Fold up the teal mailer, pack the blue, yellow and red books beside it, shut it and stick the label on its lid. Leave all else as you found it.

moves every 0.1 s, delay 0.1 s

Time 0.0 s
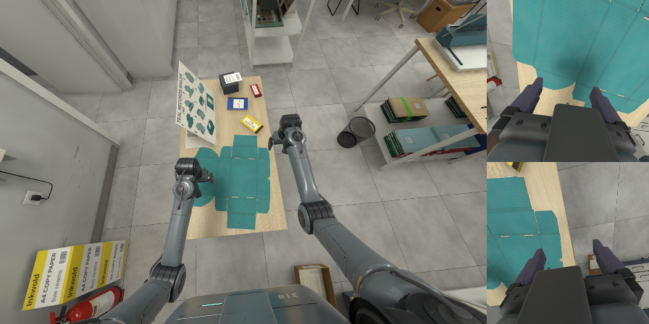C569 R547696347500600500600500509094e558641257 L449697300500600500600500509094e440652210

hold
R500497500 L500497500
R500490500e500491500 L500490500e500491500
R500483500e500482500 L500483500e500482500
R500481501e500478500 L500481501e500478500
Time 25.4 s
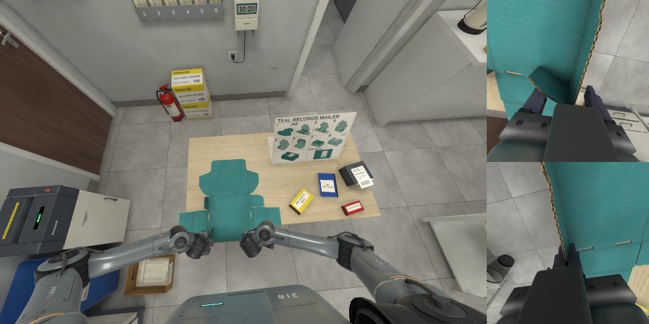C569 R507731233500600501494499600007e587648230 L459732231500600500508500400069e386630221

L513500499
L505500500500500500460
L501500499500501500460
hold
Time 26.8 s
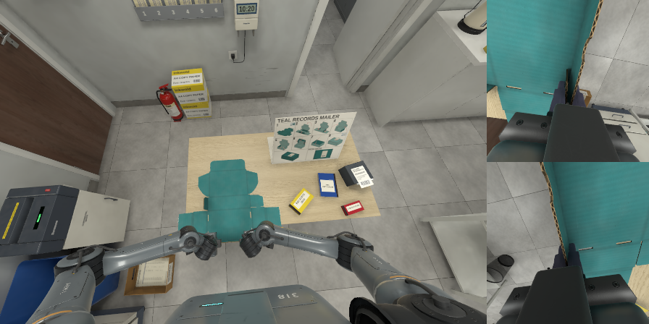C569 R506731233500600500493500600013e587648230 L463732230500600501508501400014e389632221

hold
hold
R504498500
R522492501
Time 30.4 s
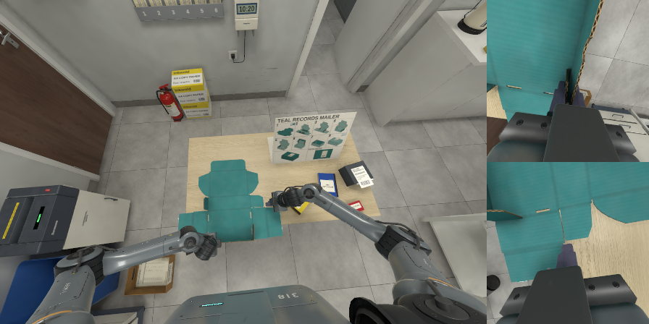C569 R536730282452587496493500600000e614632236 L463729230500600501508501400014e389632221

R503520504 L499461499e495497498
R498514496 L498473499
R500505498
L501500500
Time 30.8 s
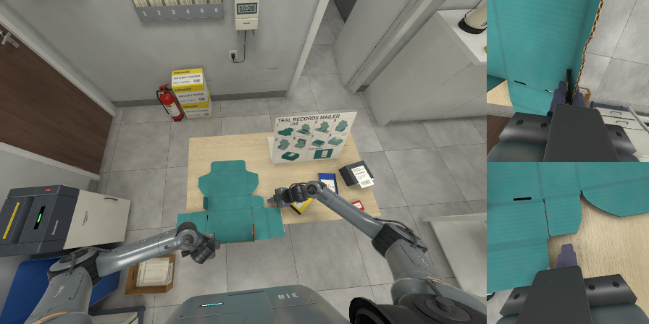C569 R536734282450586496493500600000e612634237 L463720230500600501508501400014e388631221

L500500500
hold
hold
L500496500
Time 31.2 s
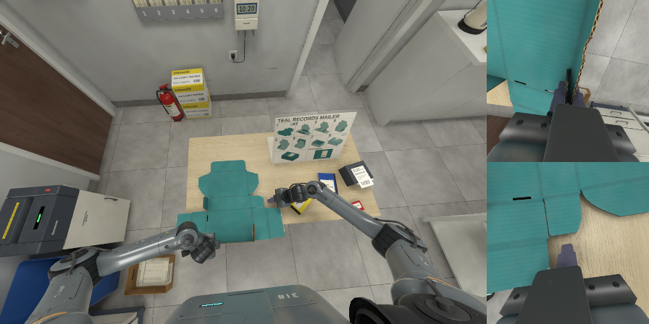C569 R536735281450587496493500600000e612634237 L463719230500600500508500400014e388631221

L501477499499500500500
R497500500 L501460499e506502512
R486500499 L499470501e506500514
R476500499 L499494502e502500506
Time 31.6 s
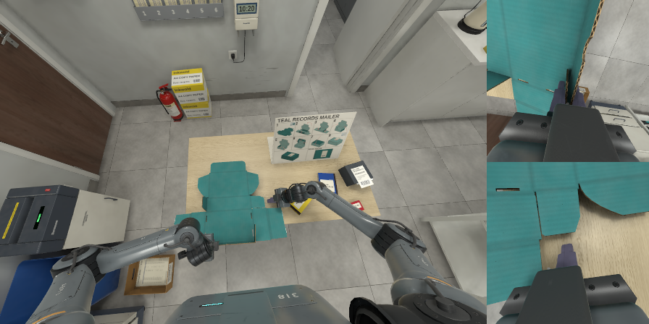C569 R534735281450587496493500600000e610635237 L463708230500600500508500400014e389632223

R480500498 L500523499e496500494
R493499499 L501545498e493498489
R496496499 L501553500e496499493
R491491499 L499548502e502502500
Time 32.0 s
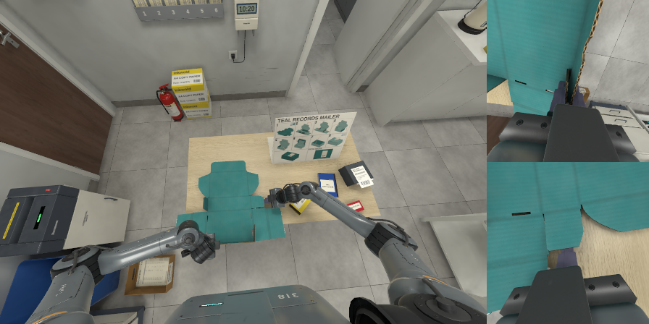C569 R527734281450587496493501600000e608636238 L463727230500600499508499400014e388632221

R482483499 L499529502
R475477499 L500509501501500500500
R470480498
R467487498
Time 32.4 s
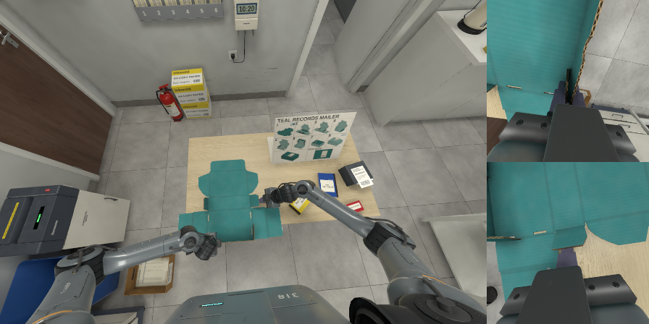C569 R516725280450587496493501600000e606637239 L463731230500600501508501400014e389632221

R465496498
R466505498
R470515497
R474521498
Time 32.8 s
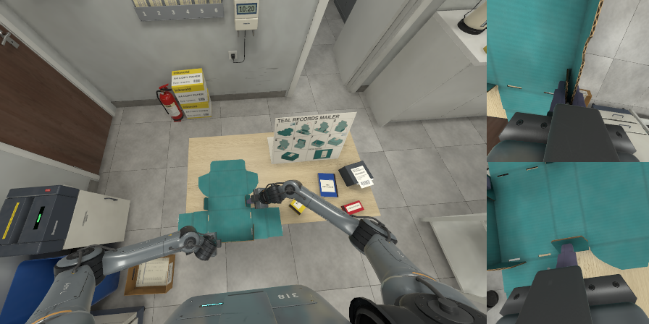C569 R502729279450586496493501600000e596641241 L463731230500600501508501400014e389632221

R482522498
R489518499501500500500
R495510500
L500501500499500500540
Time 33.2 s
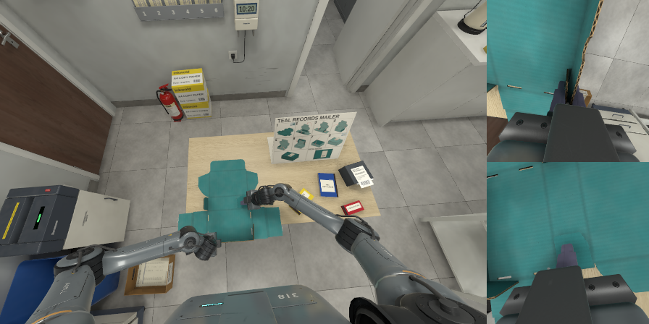C569 R498734279450587496493500600000e589644241 L463732230500600501508501400014e389632221

L500501500499501500540
L500500500500501500540
L500500500500500500540
L500500501500500500528
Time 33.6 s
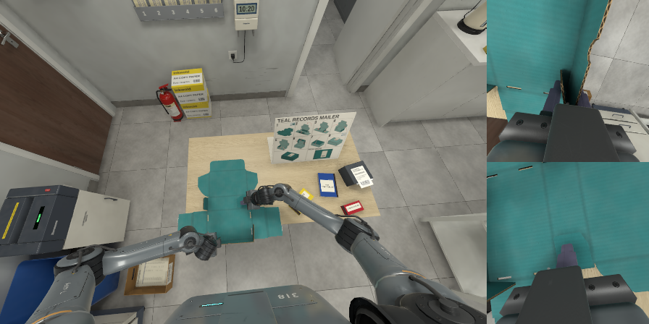C569 R498734279450587496493500600000e589644241 L463732230500600501508501400042e389632221

hold
hold
L499499500
L501499501500500499536
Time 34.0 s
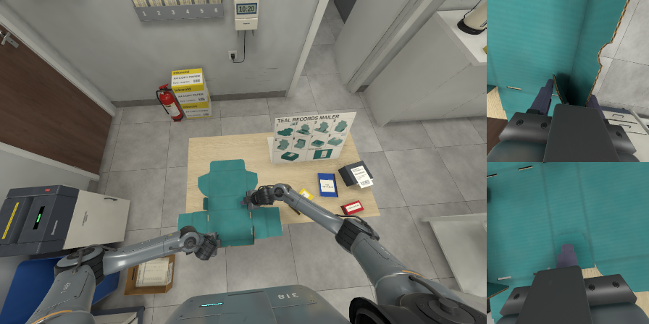C569 R498734279450587496493500600000e589644241 L463732230500600501508501400063e389632221

L513500508500500494500
L526501516500500490500
L531501520500500488500
L532501520501500488500
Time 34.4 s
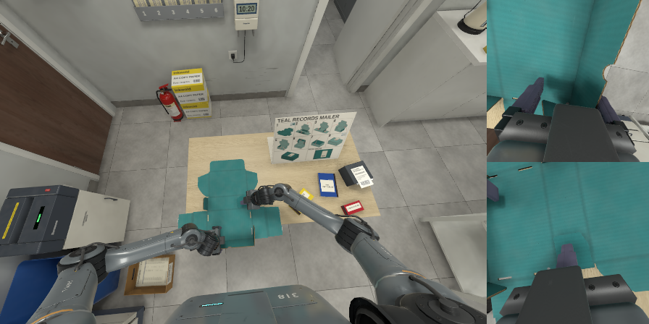C569 R498734279450587497493500600000e589644241 L472732236512599500507500400091e391633224

L532503518501500492500
L530505515501500496500
L520508509
L506511503
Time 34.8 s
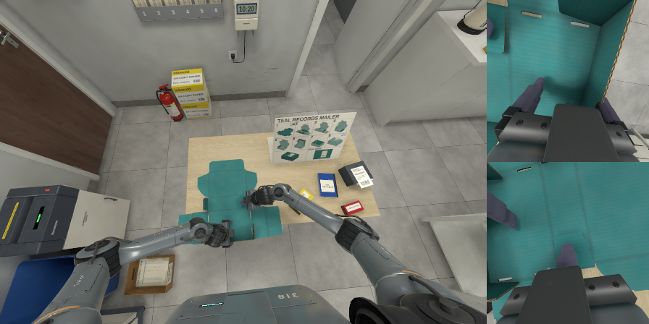C569 R498734279450587497493499600000e589644241 L484734242521598502507500400091e398637227

L499513501
R502501497499500499540 L498513501
R512489499500500494540 L498508501
R524477501500500488540 L498508501
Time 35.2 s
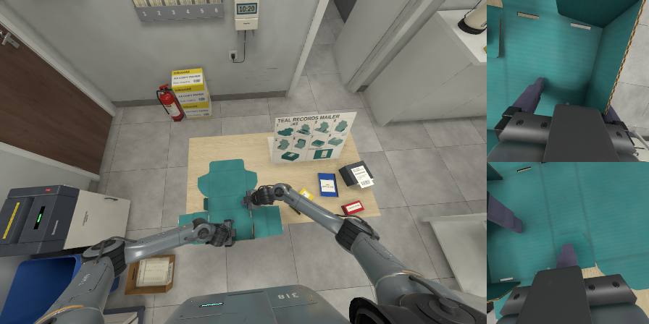C569 R500733279453588497493500600000e591643242 L485737242521598503507501400091e399637227

R526477505501500481540
R519485504501500476540
R514489504502500473540
R513491505502500474540
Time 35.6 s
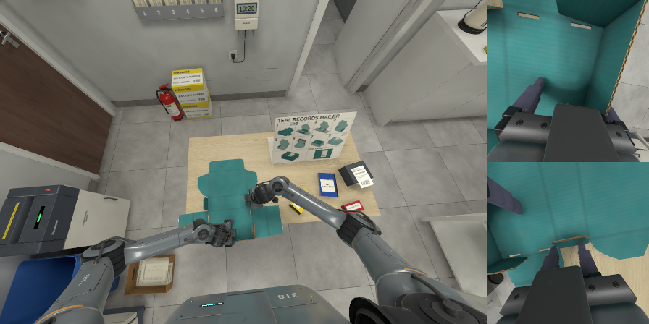C569 R509725280485599499493500600053e586642248 L485737242520598504507502400091e399637226

R508494504501500483536
R504497503
hold
hold
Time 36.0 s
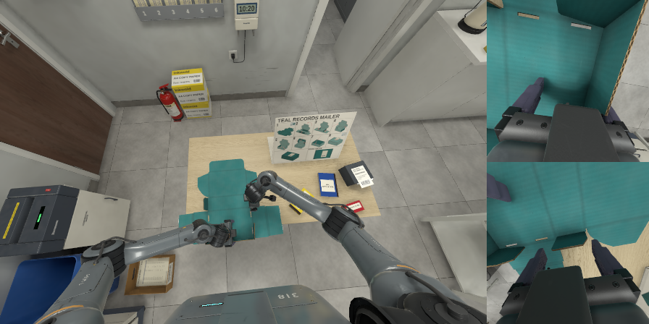C569 R511724281500600500493500600089e579642251 L485737242520598504507502400090e399637226

hold
hold
R497515500500493500500
R495527499500487500500
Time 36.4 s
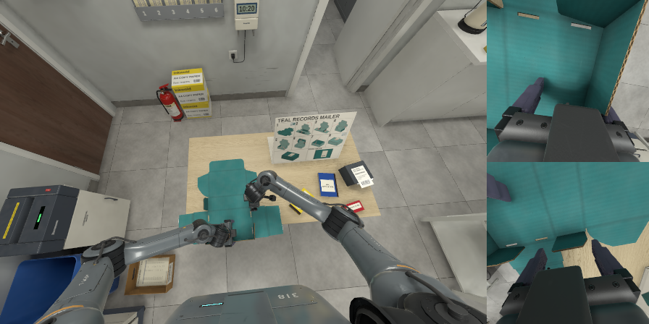C569 R510726281500600499489501599089e579642251 L485737242520598504507502400090e399637226

R497518495501490500500
R500502492
R502492491
R502488489
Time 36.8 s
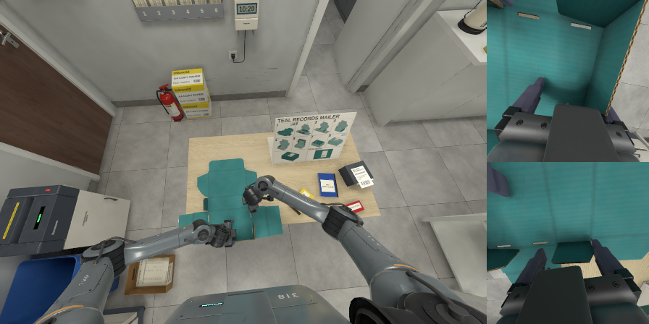C569 R510729279500600501481499598090e579642251 L485737242520598504507502400090e399638226

R502485486
R501483482499500500495
R501484480
R501486479498499500491e501502496
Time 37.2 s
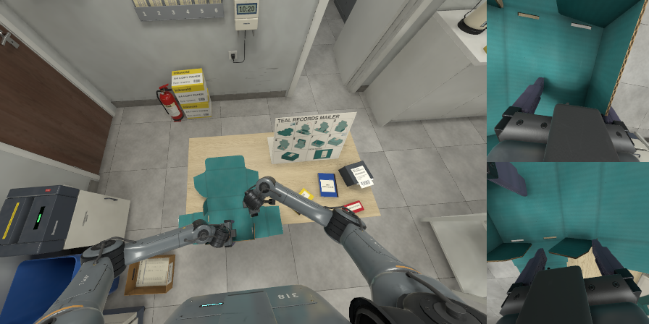C569 R510721272499600501481498598083e581643248 L485737242520598504507502400090e399637226

R502489477e502500500
R503493475499500499495e504498502
R503496474e504497504
R502499474e505497504
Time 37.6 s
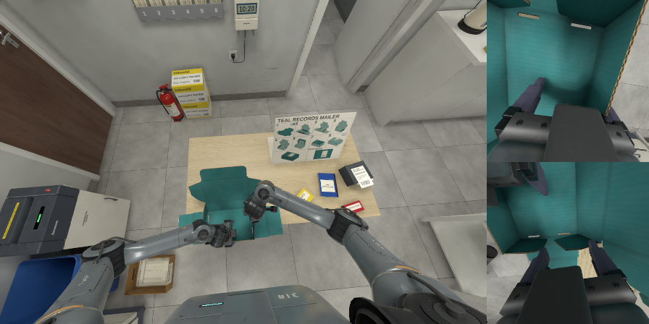C569 R510718263500600502481498598078e583642249 L485737242520598504507502400090e399637226

R502503473e505497503
R503506474e506497502
R504509482e506499500
R504509492
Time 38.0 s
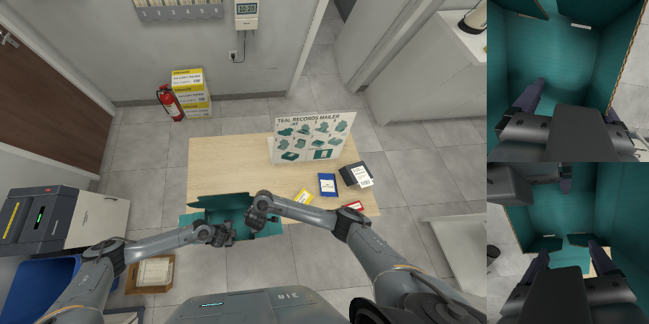C569 R511720254500600501481499598077e585641249 L485737242520598504507502400090e399637226

R504507497
hold
hold
L491484496497500503500e494495503
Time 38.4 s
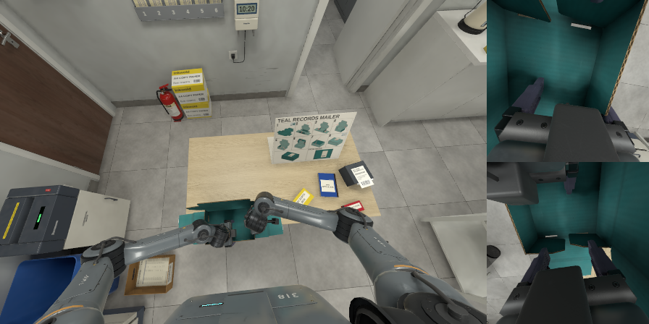C569 R511720254499600501480499598077e586641249 L484736242520598504507502400090e399637226

L485463492496499506500e489492502
R502507498 L484455491496497509500e496496504
L484459492497494512500e510501513
L483466496497487512490e515500523
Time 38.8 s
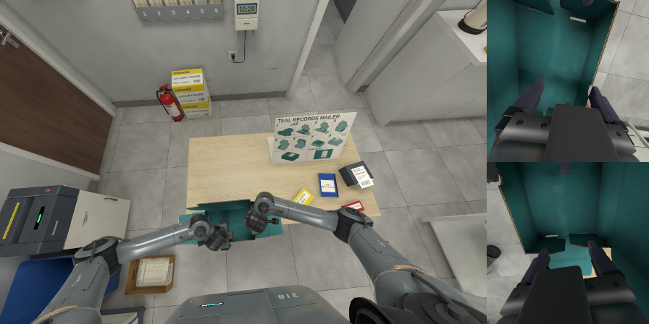C569 R511720254499600501480499598077e586641249 L478718239506600501515500401090e398636229

L477478498496473509500e507492527
L473490497496460507482e495483527
L473498496496455505500e488477526
L475501495496454503475e483477517
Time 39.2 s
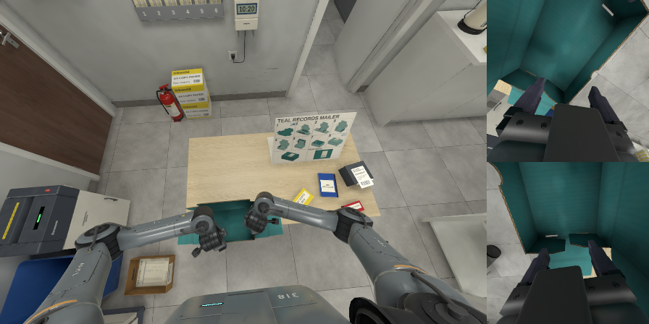C569 R511720254499600501480499598077e586641249 L468714238499600497562498421073e396629240

L476502496497454502500e480484499
L477503496497455502489
L478506495496455502500
L479514495494459503500
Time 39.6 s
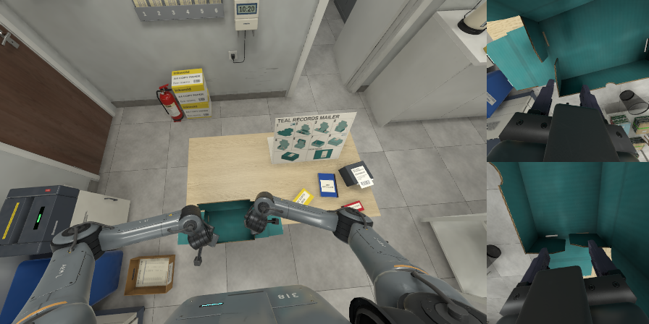C569 R511720254499600501480499598077e586641249 L457716237500599490599499487052e387624235

L485531494492471502500
L492541493490484500500
L496539494488493499500
L497529497486498499500e518510511
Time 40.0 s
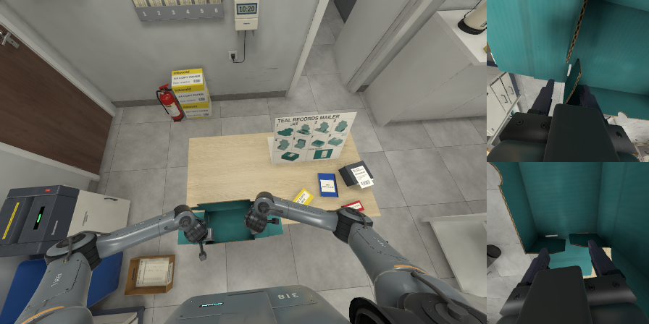C569 R511720254499600501480499598077e586641249 L453730234502597476600500510052e389628231

L499516499484501498500
L500507500483501498500
L500505499484500499500
L500505498488500499460
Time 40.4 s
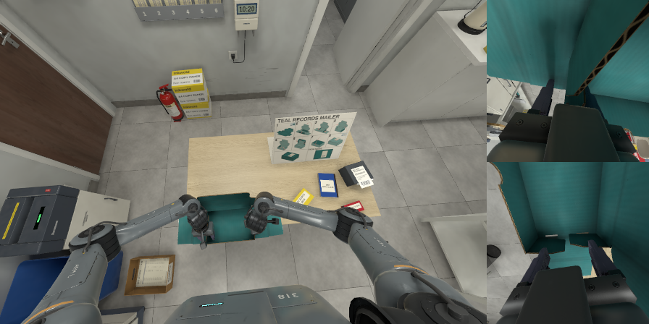C569 R511720254499600501480499598077e586641249 L453735235505589454600500509052e398631238

L500506496494500500460
L499506497496500500460
L499505497496501500460
L499505497495500500465
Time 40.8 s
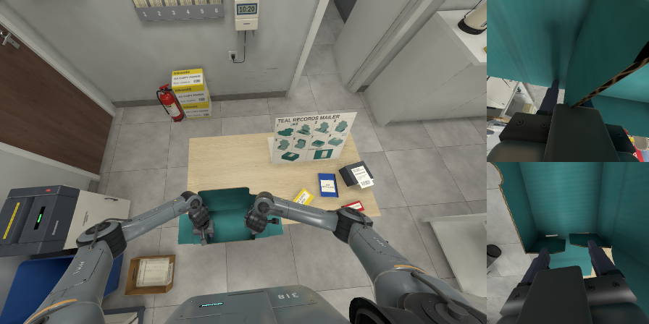C569 R511720254500600500480500598076e586641249 L453735235505588453600499510014e399631239

hold
hold
hold
hold
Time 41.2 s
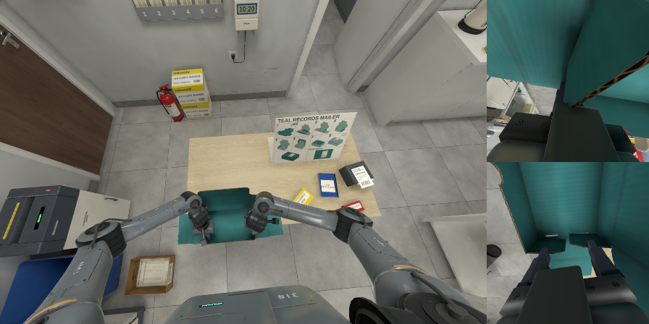C569 R511720254500600500480500598076e586641249 L453735235504588453600500509007e399631239

hold
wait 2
R514498493497511504492
R525490488494523509500
R532490487493530511500
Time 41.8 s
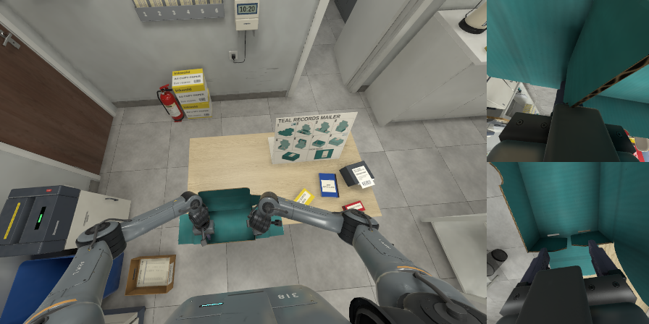C569 R518717251491599495503505600071e596640245 L453735235505588453600500510007e398631239

R531495491493534513500
R533499491492535513500
R534501492492535514500
R535505494493535514500
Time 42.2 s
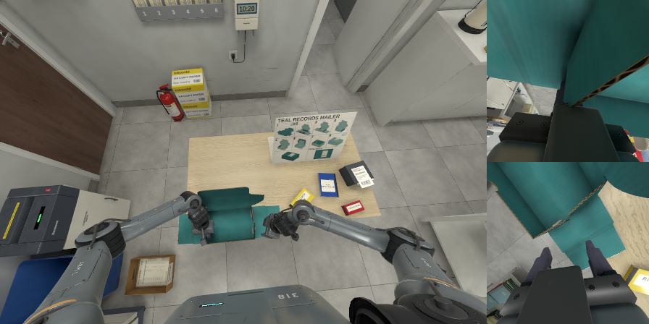C569 R530717247471596494545519587068e621629229 L453735235505588453600500510007e398631239

R539510494493535514500
R541517496493534513500
R543524498493532512500
R544527499493531512500
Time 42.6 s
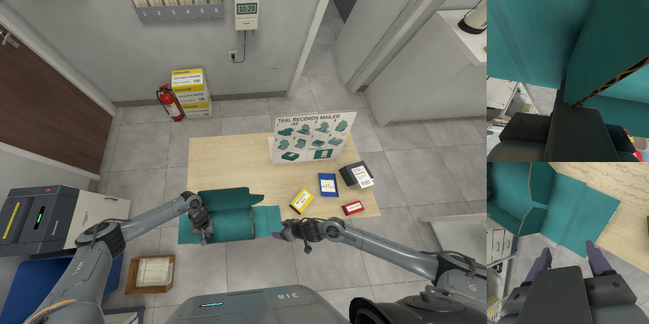C569 R547724245453588503576539552068e634616217 L453735235505588453599500510007e398631239

R545528499494530512500
R545529499494529511500
R541530499495528510500
R519535499501520507500
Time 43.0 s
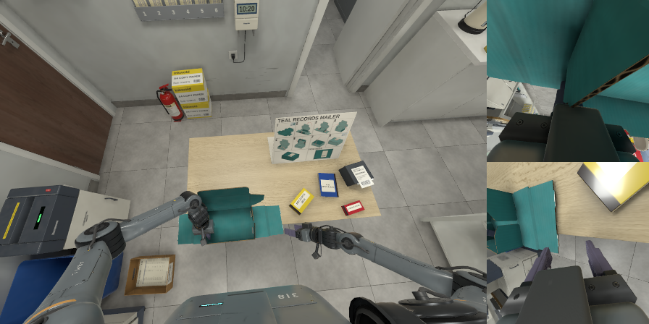C569 R565737245443580519582556512068e634615208 L453735235505588453599500510007e398631239

R496540497508511503500
R479539497509507501500
R476532497506505500500
R483517499e480518497
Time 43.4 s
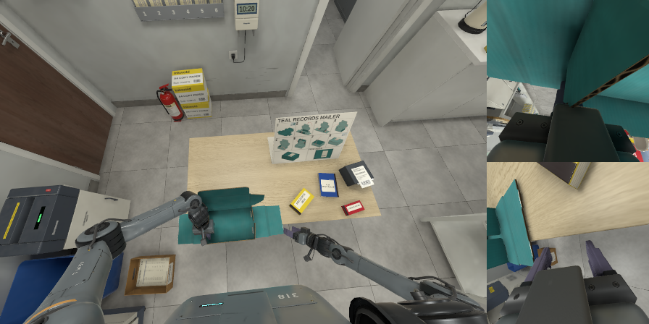C569 R557754244443574535581558507068e621630201 L453735235505588453600500510007e399631239

R492502499e497503502
R499482500496497498500
R499464499491493499500
R496454500486490499500
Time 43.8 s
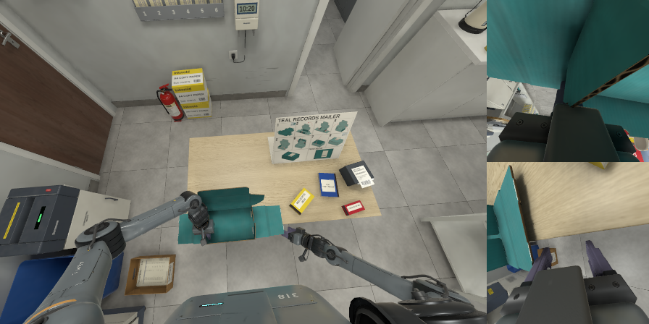C569 R556746244443577528581558508068e626625204 L453735235505588453599500510007e398631239

R489451499483488498500
R481451500483488498500
R475453499484489499500
R469460498490493500500
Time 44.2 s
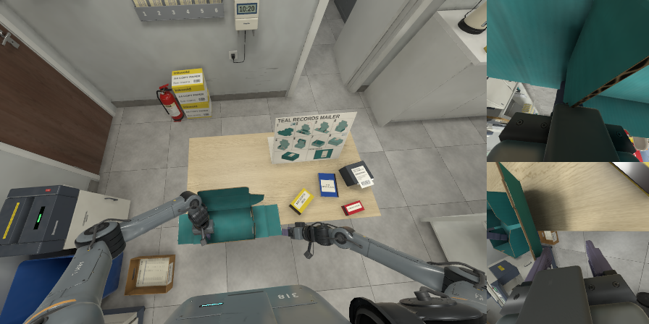C569 R548725243443582498582557507068e634616215 L453735235505588453599500510007e398631239

R465468497
R462476495499499500500
R459482495
R459489495
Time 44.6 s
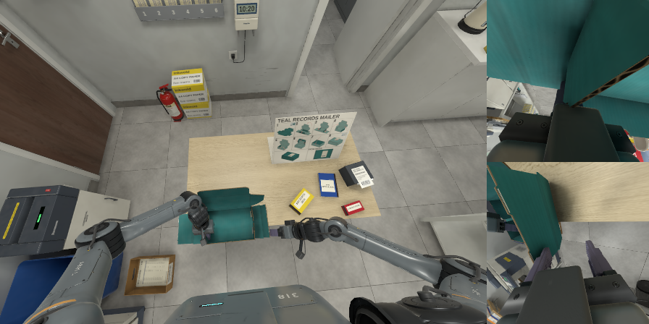C569 R531714242443582495581558507068e631620216 L453735235505588453600500510007e398631239

R460496496
R462507496e474527502
R464517496500500499500e471528503
R469519497497498494500e465529509
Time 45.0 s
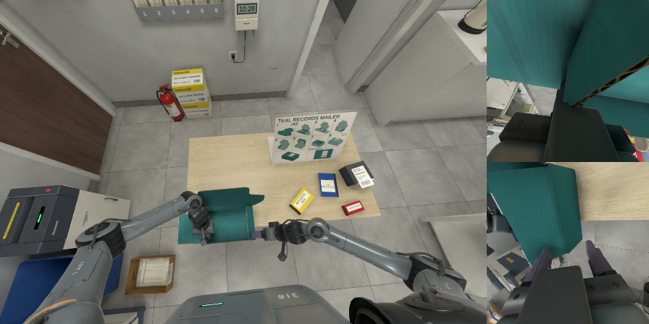C569 R514716240443582495582557507067e620631217 L453735235505588453600500510007e398631239

R473516498494496488500
R484514499494495485500
R496515499494495484491
R502516500493496484500
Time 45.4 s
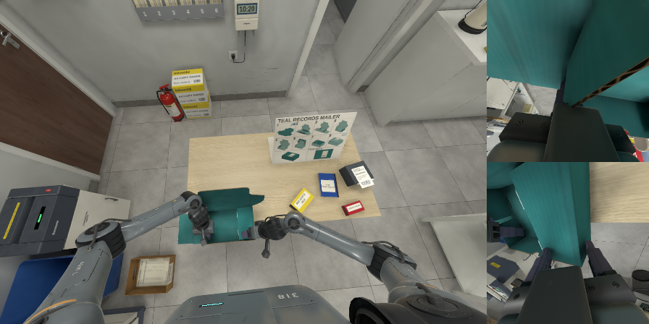C569 R506724240464592482592538509068e603642225 L453735235505588453600500510007e399631239

R504515500492497484480
R507514500493498484500
R508513500494498484467
R510512500495499485500
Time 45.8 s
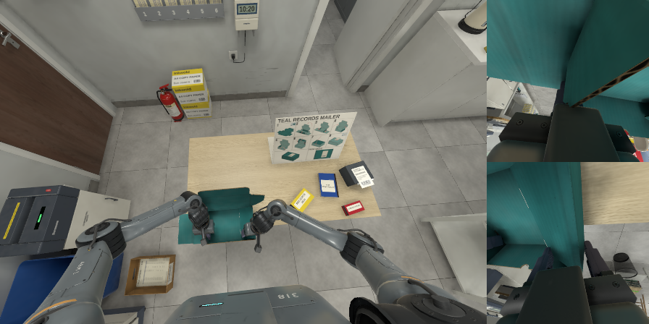C569 R508729240484595473598519509049e588647233 L453735235505588453600500510007e399631239

R507510500496499486481e472502520
R507509499498499486500e475499524
R509509500499500487496e479497522
R510510500499500490500e484497516
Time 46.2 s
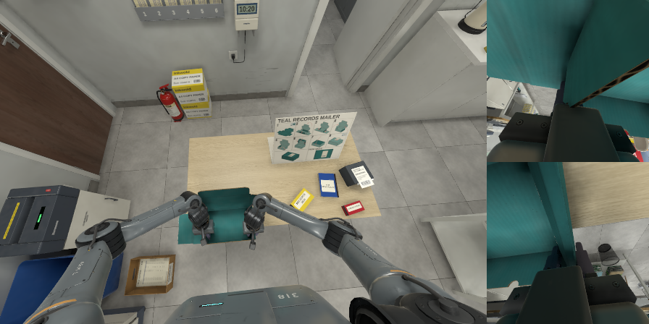C569 R511731240503595470600499509030e577647242 L453735235505588453599500510007e399631239

R510512501500500493490e490497511
R510512501500500495490e495498508
R510512501500500496490e497498507
R510512501500500495490
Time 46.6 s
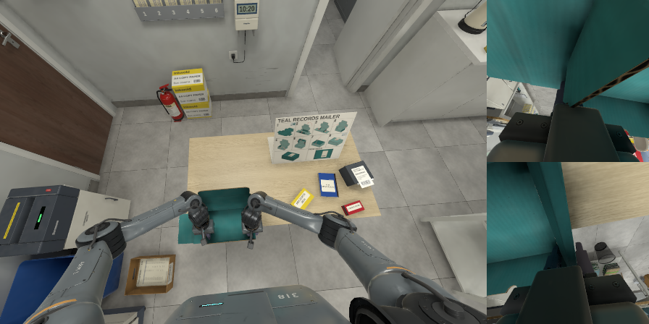C569 R511732241505595470599498510030e576645246 L453735235505588453599500510007e399631239

hold
R511512501500501494500
hold
hold
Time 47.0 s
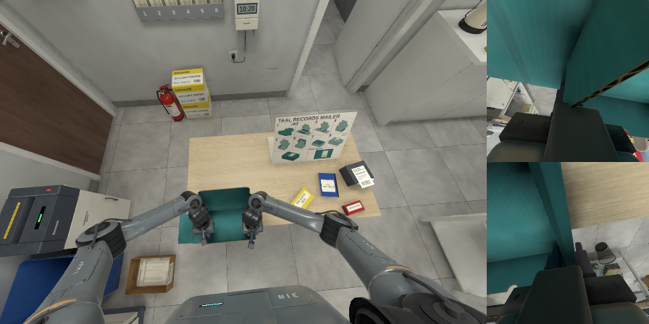C569 R511732241504595470600499510029e577645246 L453735235505588453599500510007e399631239

R510505501e493498508
R510500501e493496513
R510498501e492496510
R509499501501500494490
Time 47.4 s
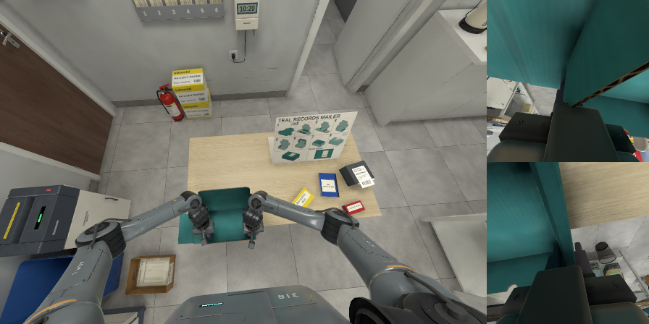C569 R512731241505595469600497509024e577644249 L453735235505588453599500510007e399631239

R507500501501500495490 L501505496
R506501500500500495490
R506502500500500496490
R505502500500500496490
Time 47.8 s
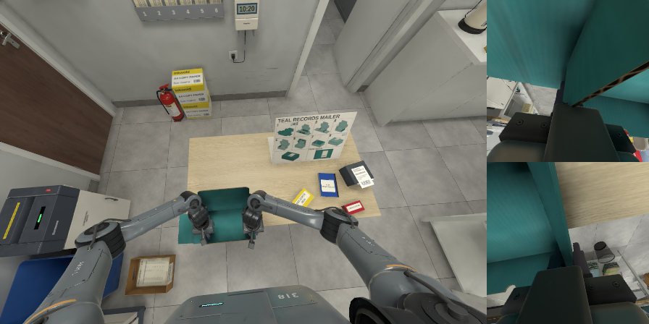C569 R512731241506595469600497509019e577644249 L453735235506588453599499511007e398631239

R505502500500500496490
R504502500500500496490
R504501500501500495491
R503501500501500495492
